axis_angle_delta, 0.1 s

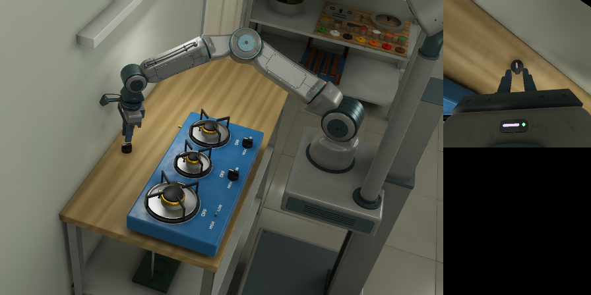R 713 169 65, 8 7 -99, 64 -76 0, 24. Base. Camera 143 1412 1246, 15 -74 -66, -95 -29 11

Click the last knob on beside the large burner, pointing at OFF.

position: 0.0 0.0 -0.3
base: 0.0 0.0 0.0
